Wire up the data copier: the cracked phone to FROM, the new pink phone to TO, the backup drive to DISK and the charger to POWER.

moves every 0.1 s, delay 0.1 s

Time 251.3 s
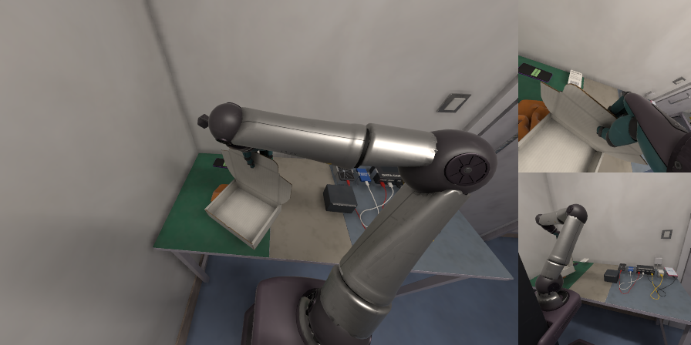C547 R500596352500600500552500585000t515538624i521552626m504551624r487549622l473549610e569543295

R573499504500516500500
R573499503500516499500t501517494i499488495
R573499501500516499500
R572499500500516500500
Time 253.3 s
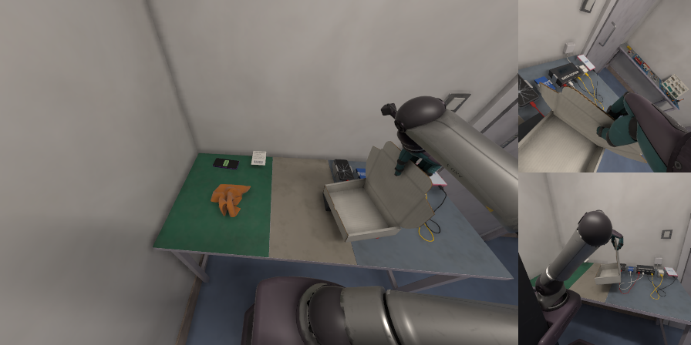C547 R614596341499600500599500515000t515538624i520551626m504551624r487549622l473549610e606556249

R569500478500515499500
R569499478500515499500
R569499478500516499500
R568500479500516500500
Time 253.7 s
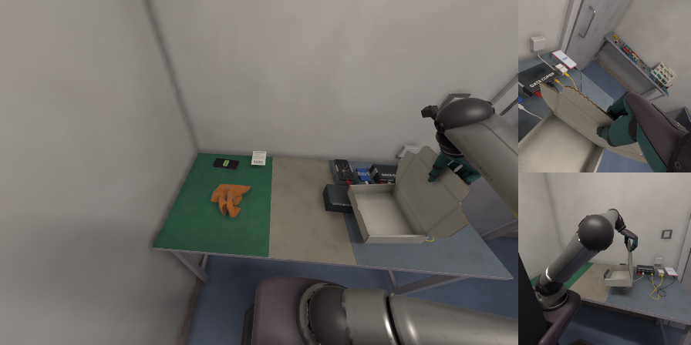C547 R637596334500600500600500498000t515538624i520551626m504551624r487549622l473549610e607559245

R566502479500516500500
R562506481500515499500
R550516484500512499500r500499500
R537526488500508499500
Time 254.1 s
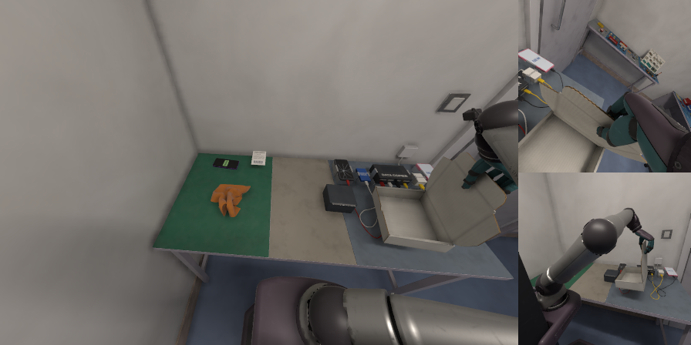C547 R658597328499600500598501480000t515538624i520551626m504551624r487549622l473549610e609561246

R521535493
R510539496e512517495
R502539498
R500535498
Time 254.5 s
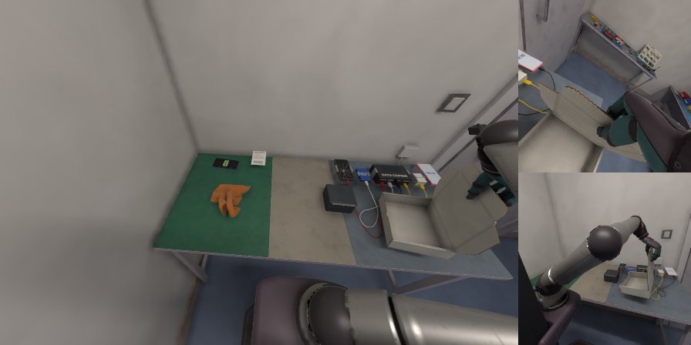C547 R666608326500600500597500476000t515538624i520551626m504551625r487550622l473549610e613566246

R498523499
R498512499
hold
hold
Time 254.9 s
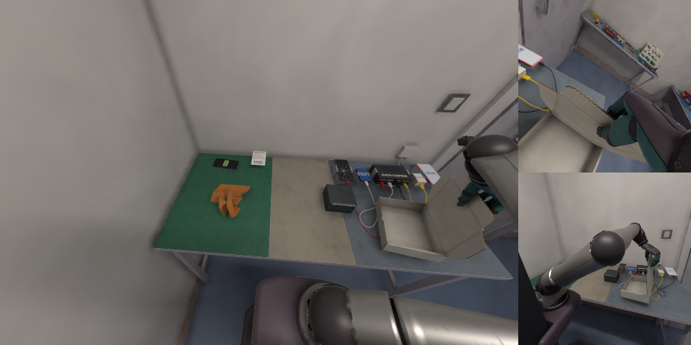C547 R666616326500600500597500475000t515538624i520551626m504551625r487550622l473549610e615570244

hold
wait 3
R497499500
hold
R497498501
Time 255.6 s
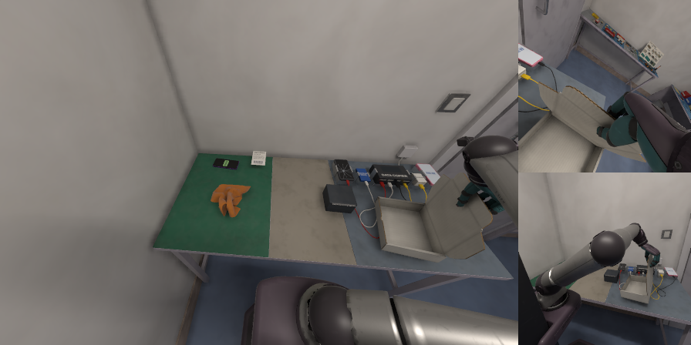C547 R665616326500600500597500475000t515538624i520551626m504551625r487550622l473549610e615570244

hold
hold
hold
R496505500500503500500
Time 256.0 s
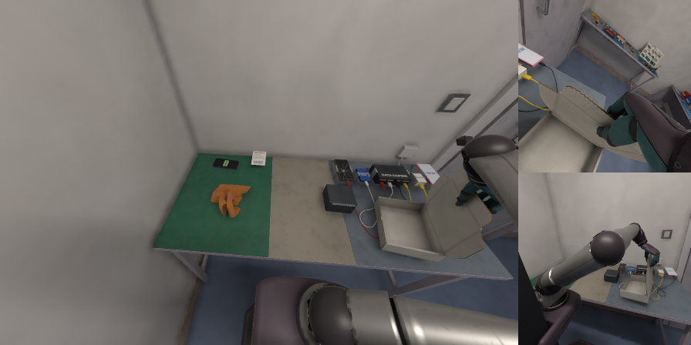C547 R665616326500600500597500476000t515538624i520551626m504551625r487550622l473549610e615570244

R495511500500505500500
R496515500500505500500
R499515499
R503513498500502500500
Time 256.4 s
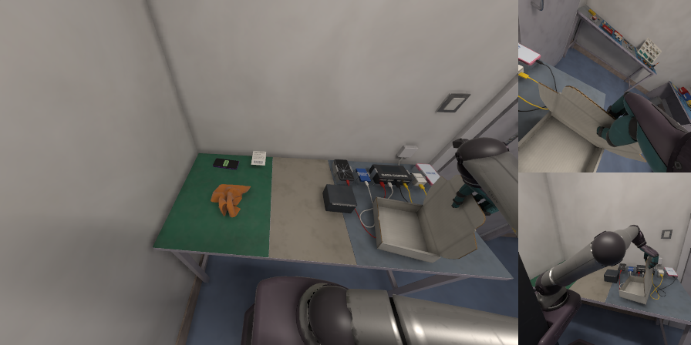C547 R664620326500600500596500471000t515538624i520551626m504551625r487550622l473549610e615570245

R506512497
R508512497
R509512496
R509512496
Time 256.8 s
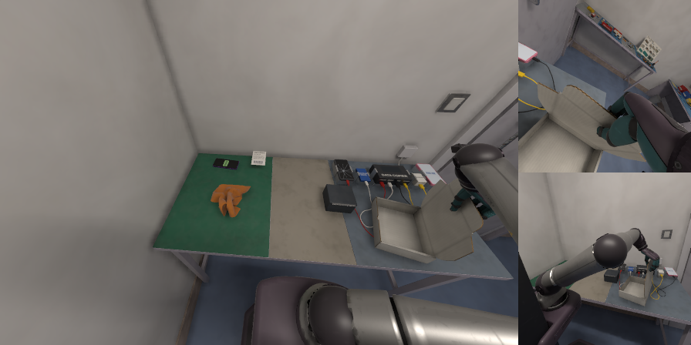C547 R667624325500600500595500470000t515538624i520551626m504551625r487550622l473549610e617572245

R508511496
R505508497
hold
hold
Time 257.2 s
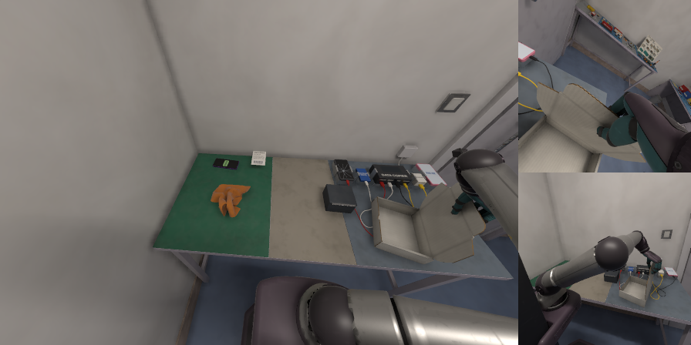C547 R669627325500600500595500470000t515538624i520551626m504551625r487550622l473549610e618574245

hold
R499499500
hold
hold
hold
Rt502516494r501497499l499500500
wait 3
Rl501500500
Rt501508498i500495498r500499499
Rt500499500i500501500m500501500r500501500l500501500
Rt500498500i500502500m500503500r500503500l499502500
Rt500496500i500504500m500505500r500504500l499505500
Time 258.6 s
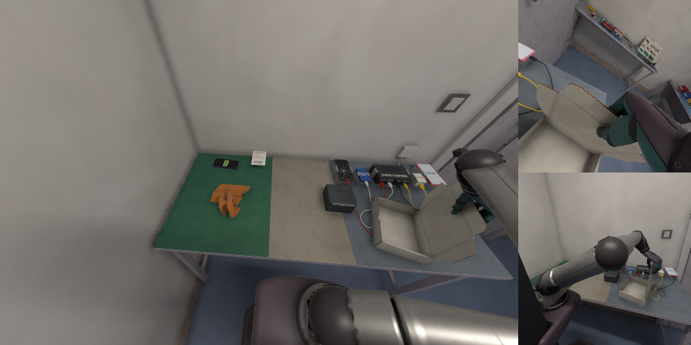C547 R669627325500600500595500470000t515537625i520552626m504552625r487550622l472549610e617574245

Rt500490499i500512499m500511500r501512500l499516501
Rt500492500i500513500l500513500
R499499499t500496500i501509500m500507501r500509499l501511500
Rt500501500i501502500l501504499
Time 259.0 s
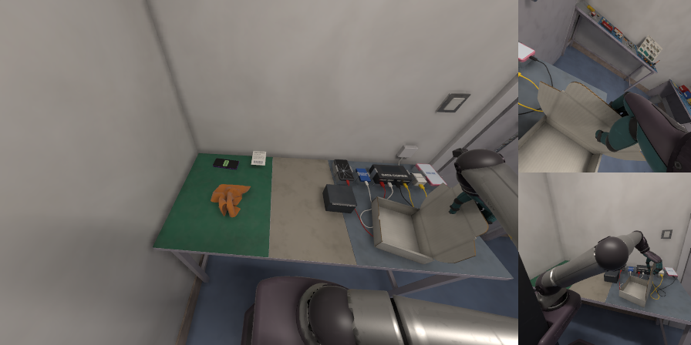C547 R669627325500600500595500470017t514529624i520562625m504561625r488560622l471562610e618574245

R499492499t501491500i501509500m500511501r500510500l500510500
R499482500r500511500l501510500
R500468500i500508500r500509500l500509499
R500455500t500501500i499500500m500500499r500501500l500501499
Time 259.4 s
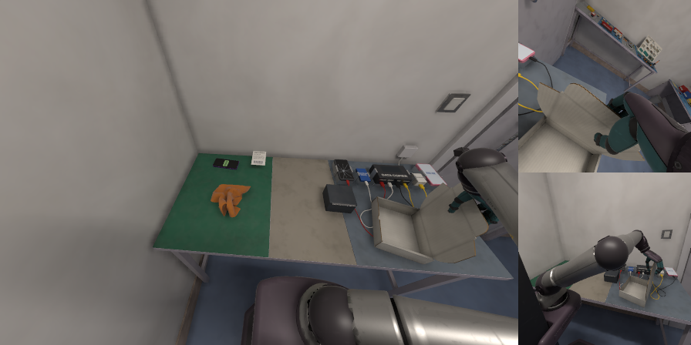C547 R669625325500600500595500470034t515523624i521571626m504571626r488571622l472573610e617573245

R496447499t500491500i500509500m500509500r500510500l500510500
R490443497500499500500t500484500i500516500m500516500r500515500l500516499
R475449493500497500500r500515500e484479492
R458459488500494500500l500507499e481480479
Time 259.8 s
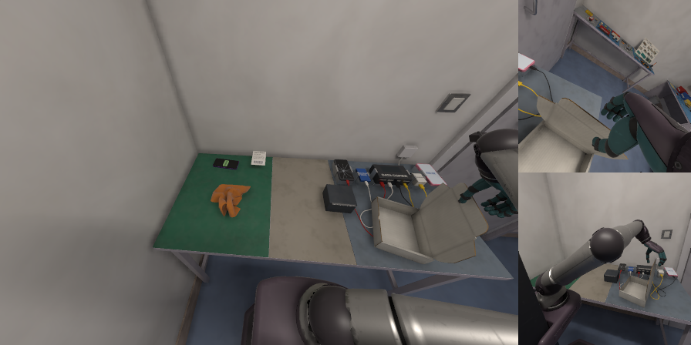C547 R669610324500600500595500470053t515513625i521581626m504581626r488582622l472585610e613567246

R444469484500491500500e479481469
R436475482500490500500
R433478481500490500500
R432479481500490501500
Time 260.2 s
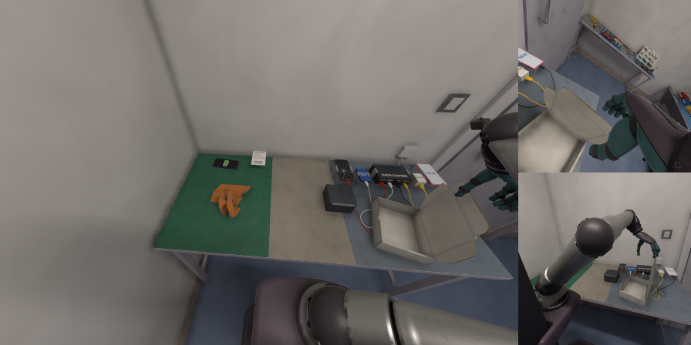C547 R654598320500600500598500478070t515504624i521589626m504589626r488590622l472592608e607560238

R433480481500490501500
R434480481499490501500e486498473
R441483483499491500500e497508480
R452486486500493500500e506513487
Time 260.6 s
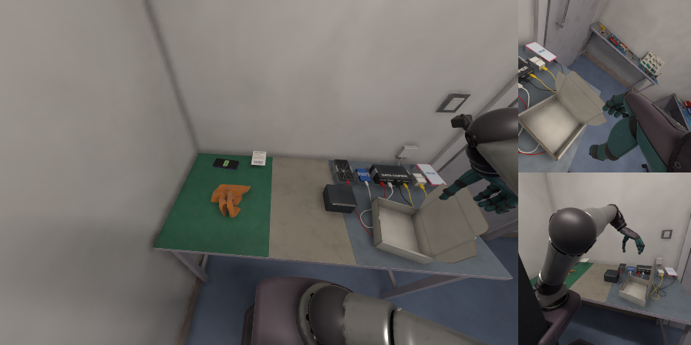C547 R633592315500600501599500489070t515504624i521589626m504589626r488590622l472592608e600556228

R467490490500495501500e507512493
Re505507497
R492498497500499501500
hold
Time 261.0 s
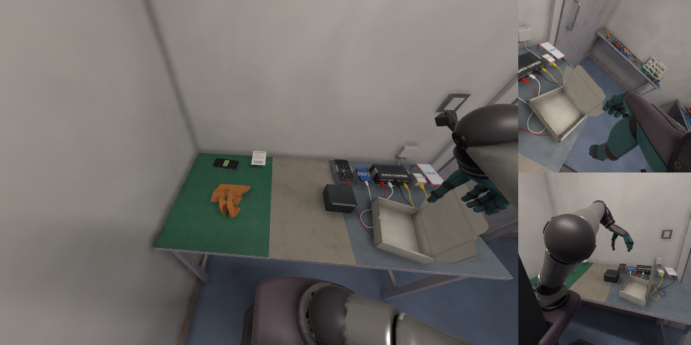C547 R620588311500600500600500496070t515504624i521589626m504589626r488590622l472592608e601559224

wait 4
R499500501
hold
hold
hold
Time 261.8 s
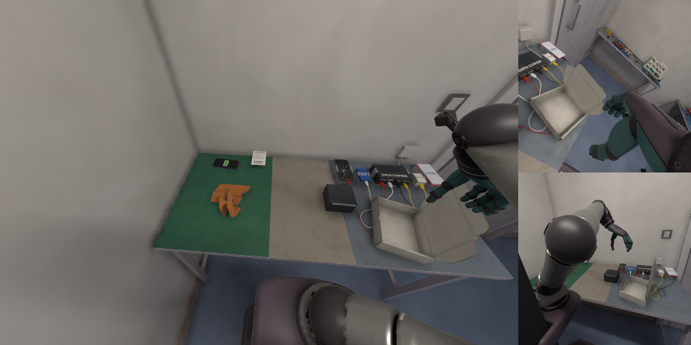C547 R620588311500600500600500496070t515504624i521589626m504589626r488590622l472592608e601560224

R500500500
hold
hold
hold
